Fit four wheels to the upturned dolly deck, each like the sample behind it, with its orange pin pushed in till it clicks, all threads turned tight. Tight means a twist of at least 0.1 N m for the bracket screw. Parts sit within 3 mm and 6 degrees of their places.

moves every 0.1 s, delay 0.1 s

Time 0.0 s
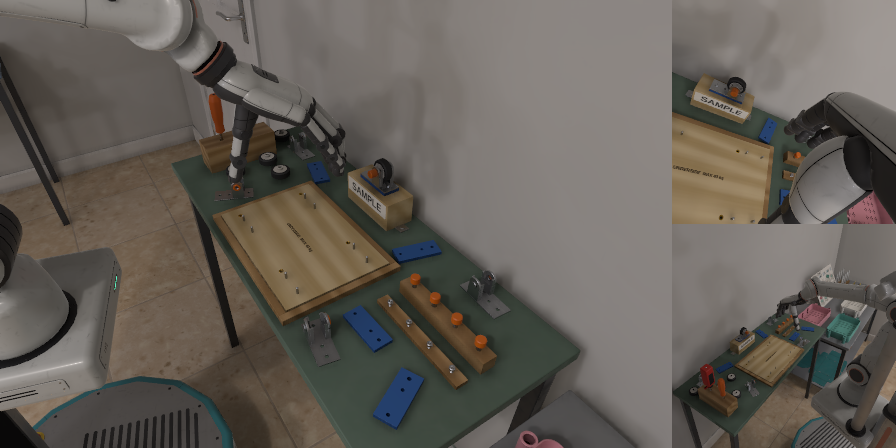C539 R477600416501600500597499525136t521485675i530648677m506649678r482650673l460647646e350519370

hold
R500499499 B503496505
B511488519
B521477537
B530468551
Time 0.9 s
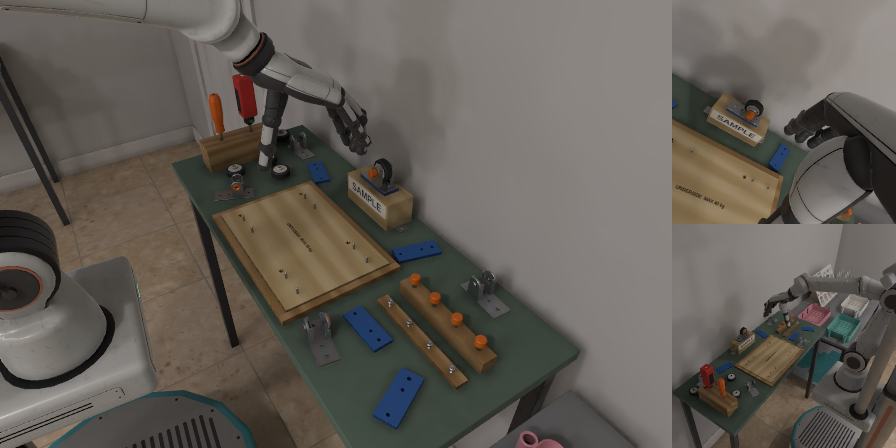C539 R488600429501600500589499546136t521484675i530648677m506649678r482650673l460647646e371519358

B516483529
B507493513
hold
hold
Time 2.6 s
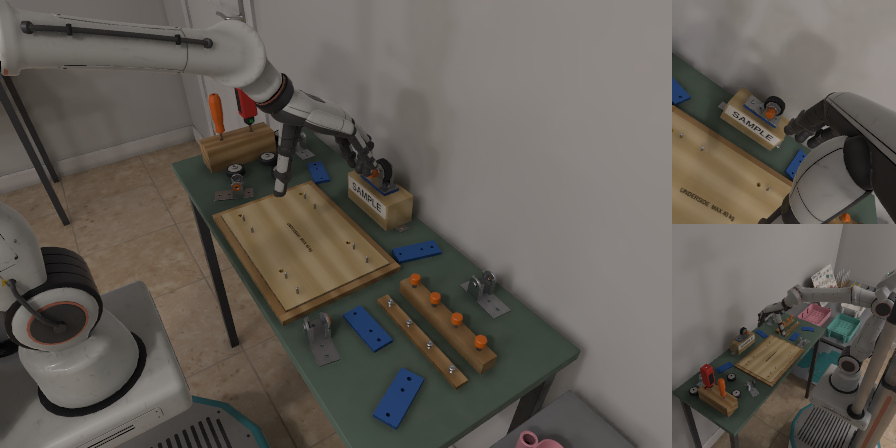C539 R490618434501600500585499552136t521484675i530648677m506649678r482650673l460647646e382535354

R500508499e499515499
hold
hold
hold
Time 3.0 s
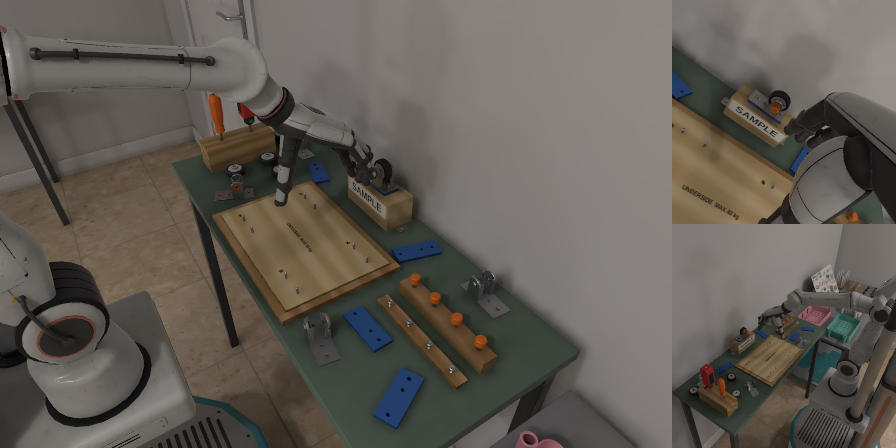C539 R490622434501600500585499552136t521484675i530648677m506649678r482650673l460647646e381541354

hold
hold
Ri499500500m500496500
Ri497500500m500472496r500482502l500495503
Ri494500500m501433475r500445491l503462510
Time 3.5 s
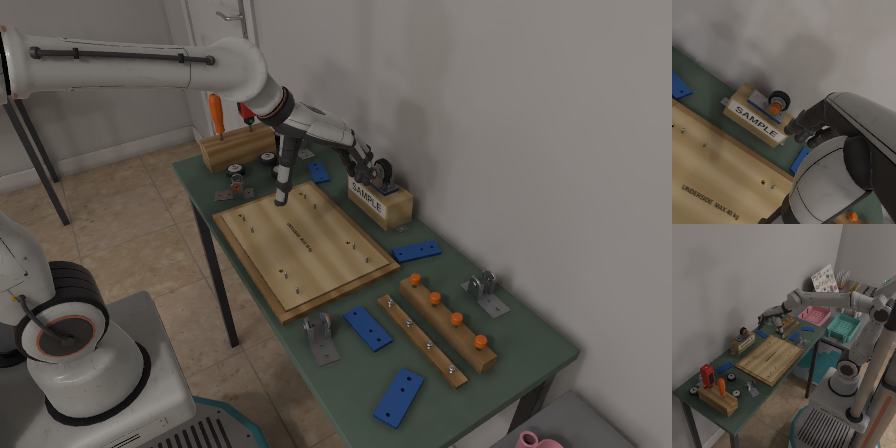C539 R490622434501600500585499552136t521485675i529649677m506646678r482649673l460647646e381541354

Ri493500499m502424442r502415454l509421491
R500499500m503450437r504432429l510418449
Rm502483458r502472440l505454435
Rm501497485r501495473l500492456
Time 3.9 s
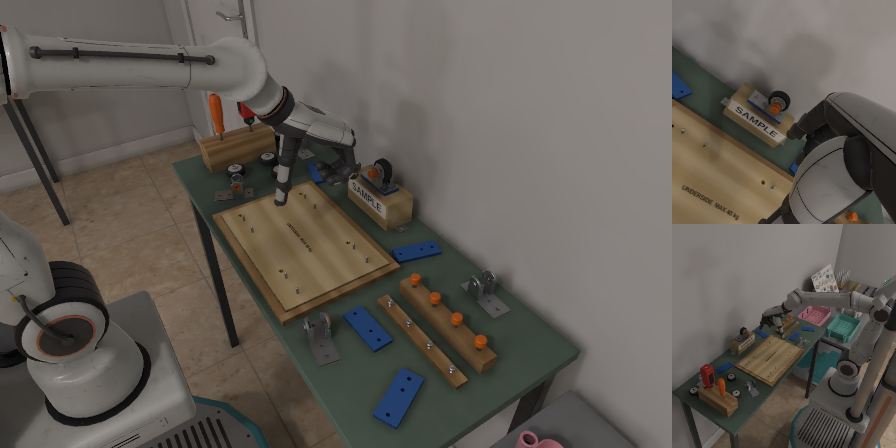C539 R490622435501600500585499552097t521484675i522644678m508563614r485557613l470555616e381541354

Rm500499495l500504485
R500500499t500501500i500501500m500500498r501500494l501501493
R501501496500503500500t500506501i500495500
R503503491500507500500t500511501i500490500r500501496
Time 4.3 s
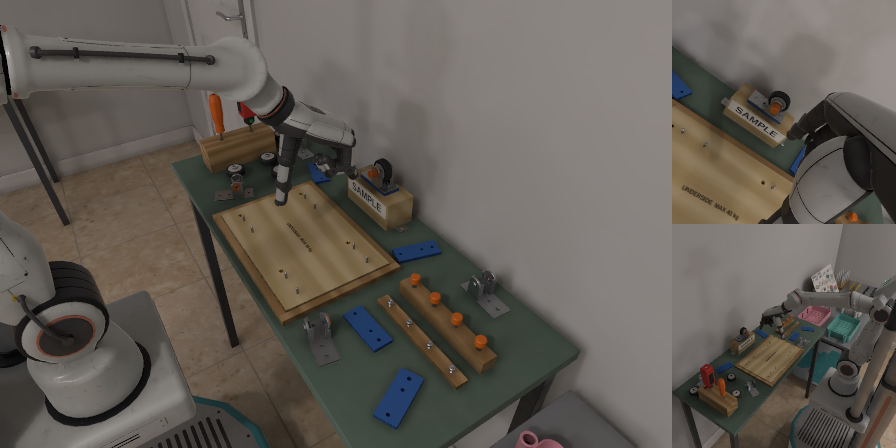C539 R490622434501600500586499552096t522485675i522643678m509562605r486557596l470556586e381541354

R505504486500513500500t500515501i500488500
R507506482500518500500t500513501i500489500
R507507480499522500500t500512500i500488500
R508508478499525500500t500512500i500489500
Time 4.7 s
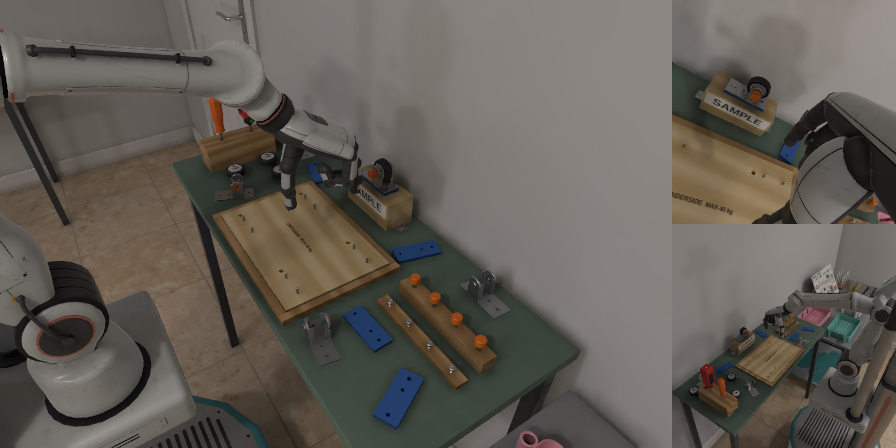C539 R493624428500600501595500531071t522502677i522627678m509562605r486557594l470555585e381541353

R508507478499526499500t500510500i500489500
R508506479499527499500t499510500i499488494
R508505479498527500500t500509499i500488488
R508505480498527500500t500509494i502489480
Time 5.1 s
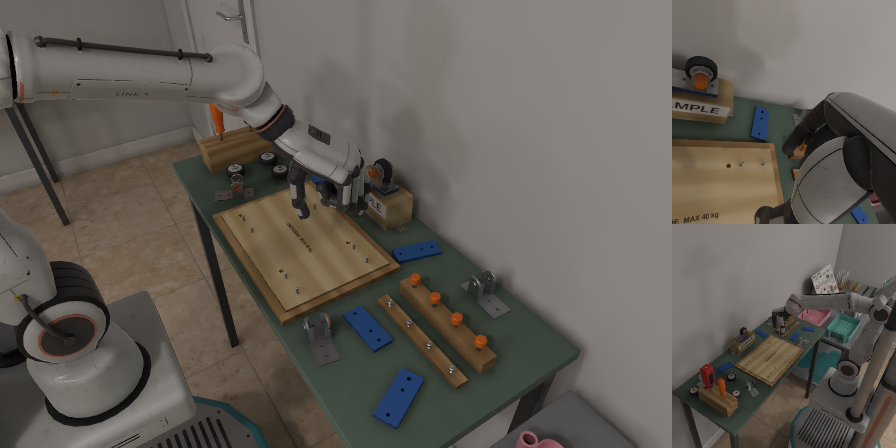C539 R497627419501600501600500492049t521516677i521610674m509562605r486557594l470555585e383541354

R507506481498528500500t500509488i500497491
R507506481498528500500t501508484i501497492
R507505482499527500500t500503491
R507505482499527500500t501505491i500499499
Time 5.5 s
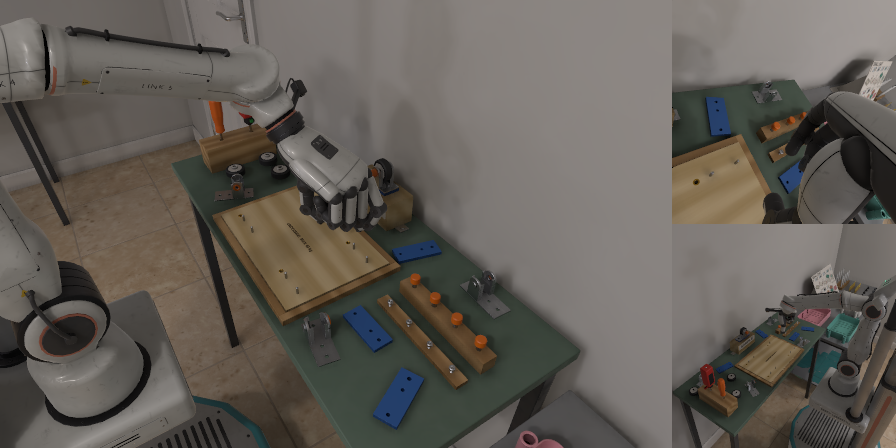C539 R500629411500600501588500452032t523528662i523602658m509562605r486557594l470555585e389540359

R507505482499528500500t500506498i501496499m500500498r500500498l500501498
R506506483499528500500t501502496i500500499m500500501r500500499l501500500
R506505483499528501500t499501502i500498499m500500499l501500500
R506505483499528501500t501499497i500502500m500500501r500500501
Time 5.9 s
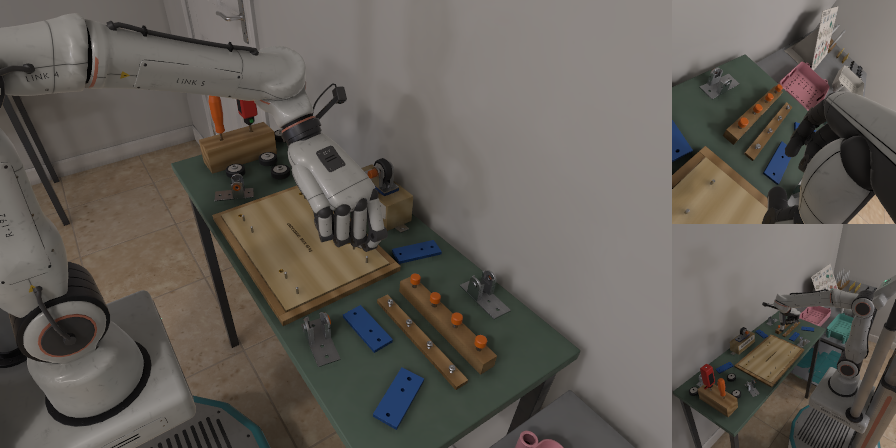C539 R503632403501600501561500420027t523532657i523600657m509562605r486557593l470555584e398539365

R506505483499527501500
R506505483499527501500
R506505484499528501500
R506506484499528500500
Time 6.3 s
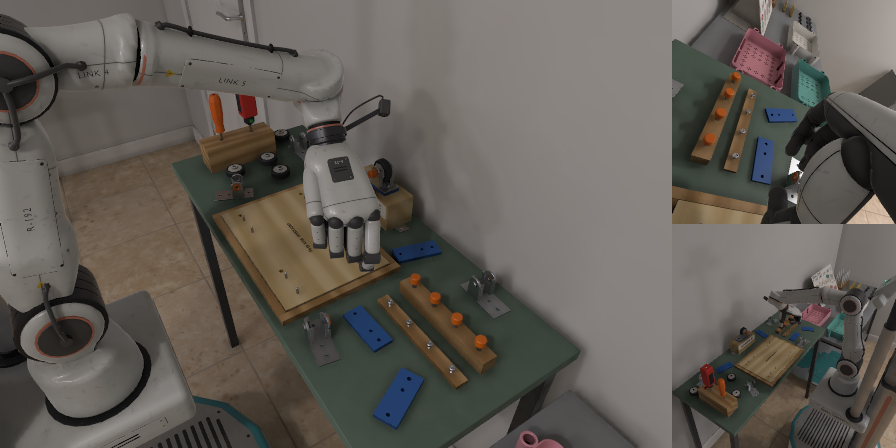C539 R507634396500600501523500403028t524532655i524601657m509562605r486557594l470555584e409541372

R506506483499528500500
R505505484499527501500
R506505484500527501500
R506506484500527500500
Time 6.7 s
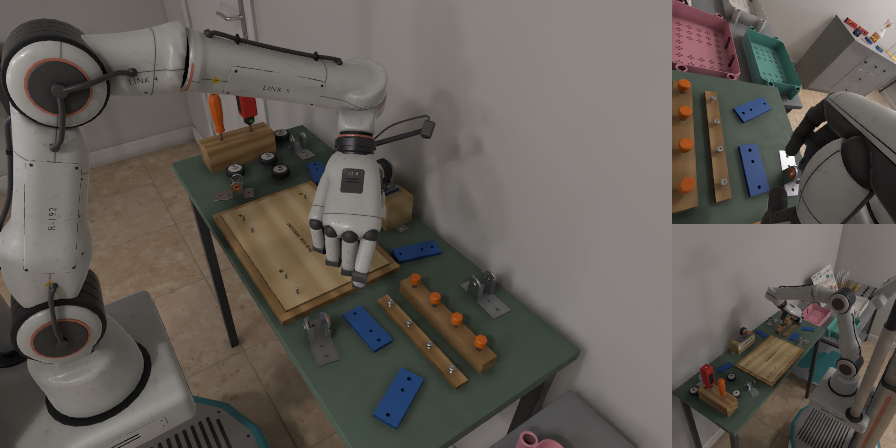C539 R509636389500600500480500402028t524532655i524601657m509562605r486557594l470555584e421545377

R505506483500527500500
R505505484500526500500
R506505484500526500500
R506506483500526500500
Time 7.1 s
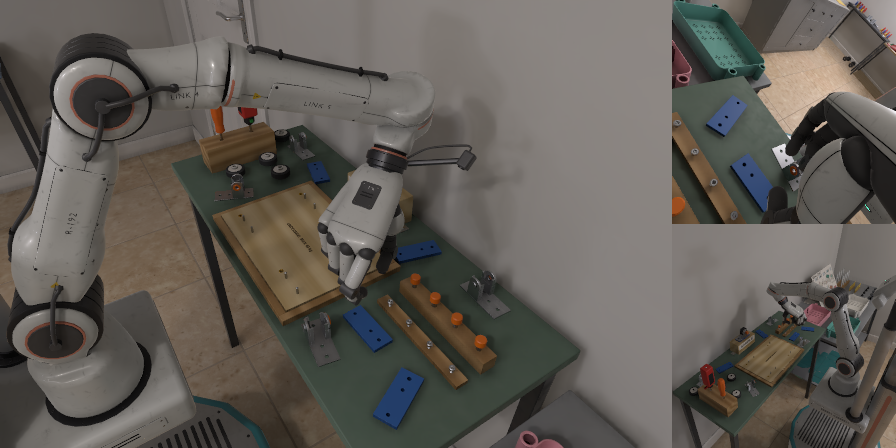C539 R513639382500600500442500419028t524532655i524601657m509562605r486557594l470555584e432549377

R506507483500526500500
R505506483500527500500
R505506483500527500500
R506507482500526500500
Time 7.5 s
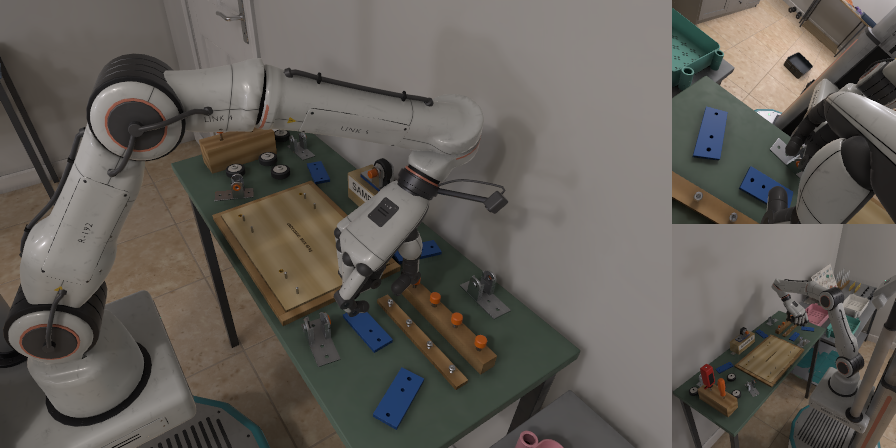C539 R516642375500600499413500450028t524532655i524601657m509562605r486557594l470555584e442554374

R506508482501526500500
R505508482501527500500
R505508482500526500500
R506509481500527499500
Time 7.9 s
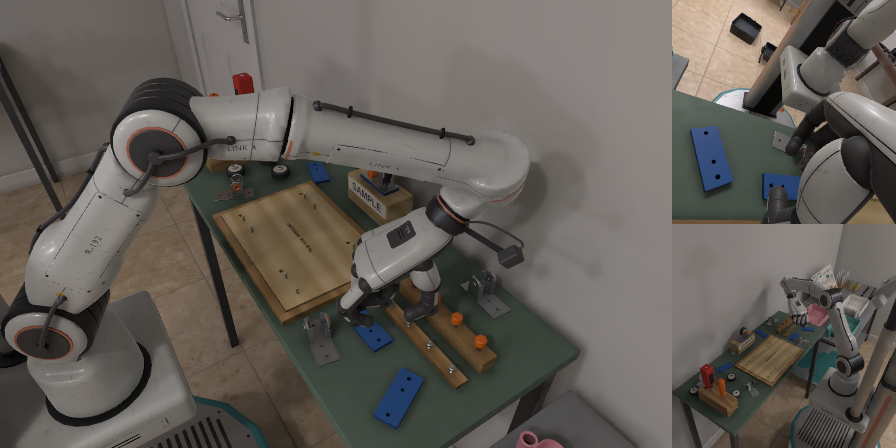C539 R519645367499600500401499489028t524532655i524601657m509562605r486557594l470555584e450560368

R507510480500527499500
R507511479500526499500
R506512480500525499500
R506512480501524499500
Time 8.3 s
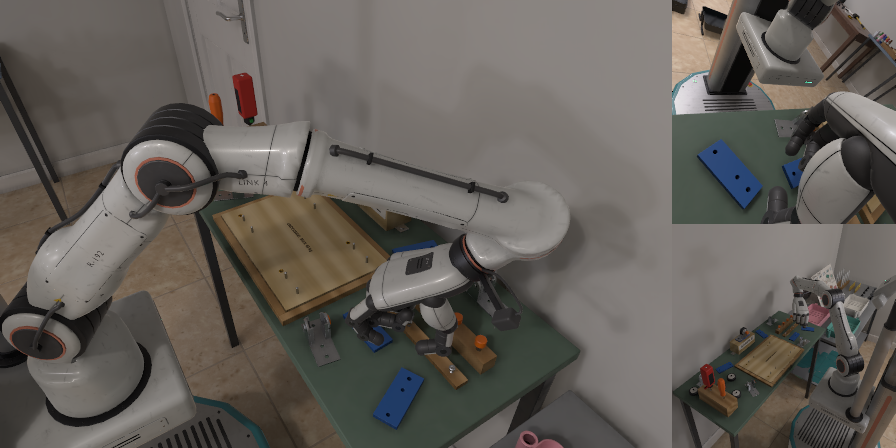C539 R522651358499600499405499530028t524532655i524601657m509562605r486557594l470555584e455564360

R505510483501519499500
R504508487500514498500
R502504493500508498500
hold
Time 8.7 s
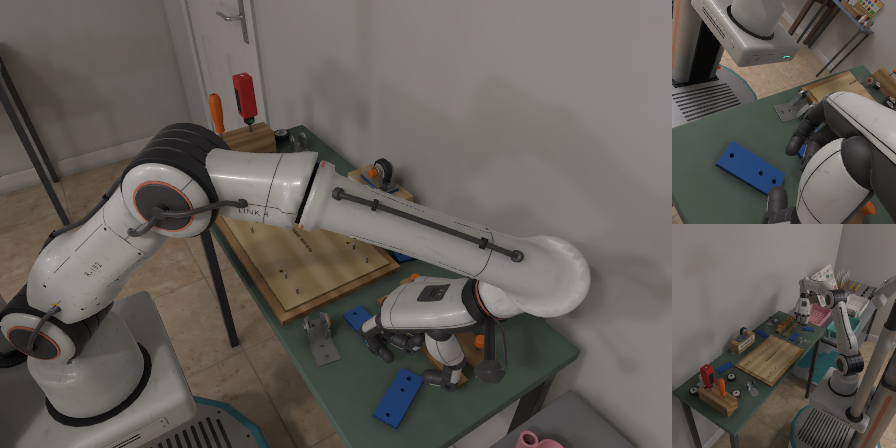C539 R525655352499600500416500555028t524532655i524601657m509562605r486557594l470555584e457566353

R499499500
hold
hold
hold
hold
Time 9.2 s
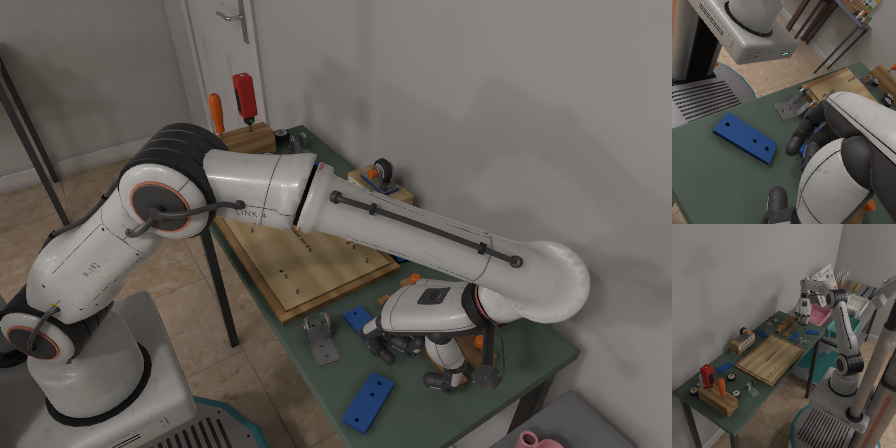C539 R525655352500600500417500555028t524532655i524601657m509562605r486557594l470555584e457566353

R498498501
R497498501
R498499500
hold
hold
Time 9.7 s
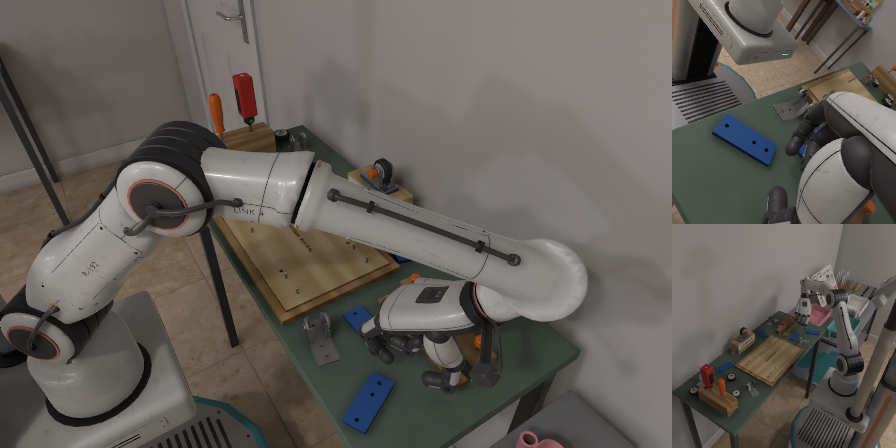C539 R525655352500600500417500555028t524532655i524601657m509562605r486557594l470555584e457566353

R493499499
R487499498500499500500
R481499498500498500500
R478500497
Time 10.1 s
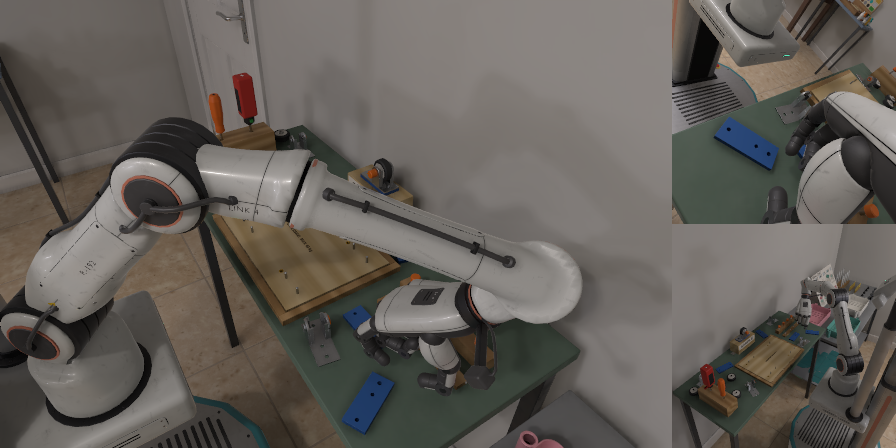C539 R522655351500600500416500555028t524532655i524601657m509562605r486557594l470555584e455564353

R479500497500499500500
R484499498500499501500
R491499499
hold
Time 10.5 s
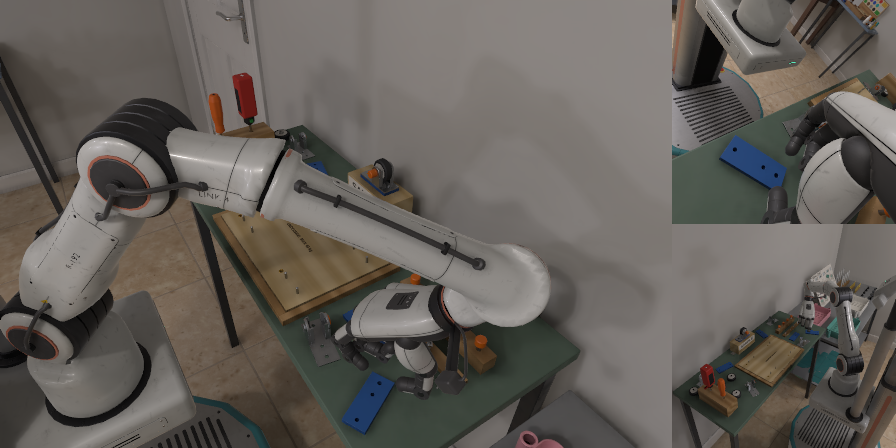C539 R514656350500600500415500553028t524532655i524601657m509562605r486557594l470555584e449559353

hold
hold
R497505497
R494512493
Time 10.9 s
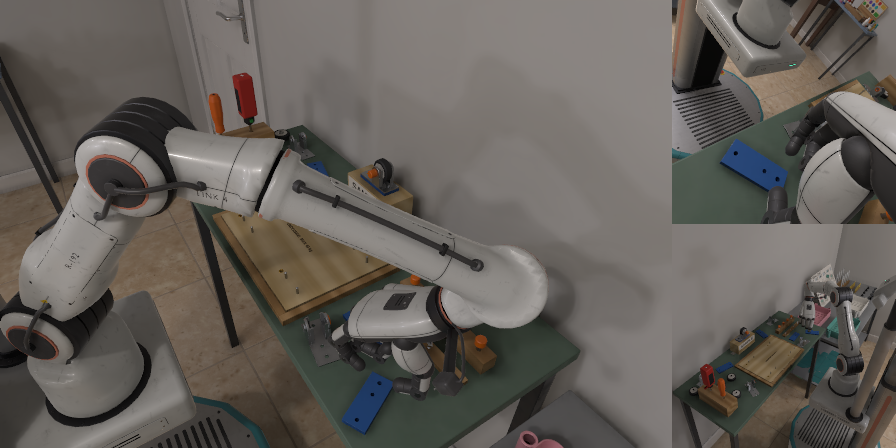C539 R514656349499600500415500553028t524532655i524601657m509562605r486557594l470555584e449559353

R494517493
R495518495500500499500
R497514498
R498509500
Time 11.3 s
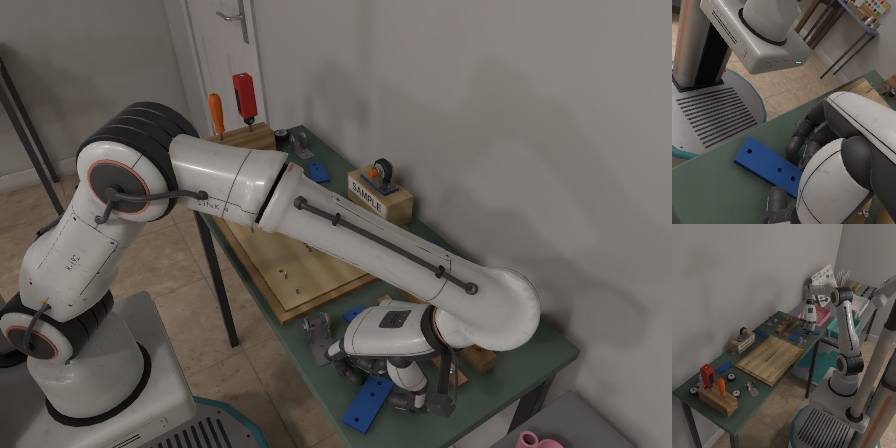C539 R512663347500600500415500553028t524532655i524601657m509562605r486557594l470555584e449559352

R500504500
R500504499t499500500i499501501
hold
hold
Rt500505500i500498501
